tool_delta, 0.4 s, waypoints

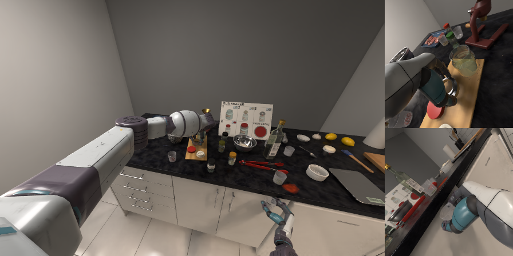R 422 709 392, -19 21 96, 98 0 20, 46, tips 21 24 153, 30 90 155, 6 91 155. L 38 595 807, -1 100 -1, 62 0 -78, 61, tips 21 -15 153, 30 -95 155, 6 -98 155. Base. Camera 1555, 0 51 86, 100 0 0

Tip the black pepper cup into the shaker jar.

R500500500500500500496t500502500i500499500m500499500 L500500515500500500485t503464493i499521496m501515496
